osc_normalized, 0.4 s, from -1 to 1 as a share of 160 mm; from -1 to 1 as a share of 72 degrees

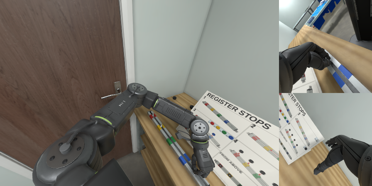R 436 -297 311, 0 0 -100, 100 0 0, 81, tips 13 -10 103, 18 89 104, 3 90 105, -11 90 102, -24 88 86. L 392 -6 39, 0 0 -100, 57 82 0, 1, tips 13 -32 104, 21 -45 105, 5 -45 105, -8 -35 48, -18 -35 44. Base. Camera 115 61 547, 58 59 -57, 71 -70 0

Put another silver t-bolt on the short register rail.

[-0.001, 0.003, 0.001, 0.000, 0.000, 0.000, -1.00, 0.000, 0.000, 0.000, 0.000, 0.000, 0.000, 0.000, 0.000, 0.000, 0.000, 0.000, 0.000, 0.000, 0.000, 0.000, 0.190, 0.523, 0.001, 0.000, 0.000, 0.000, 1.00, 0.000, 0.000, 0.000, 0.000, 0.000, 0.000, 0.000, 0.000, 0.000, 0.000, 0.000, 0.000, 0.000, 0.000, 0.000, 0.000, 0.000, 0.000]
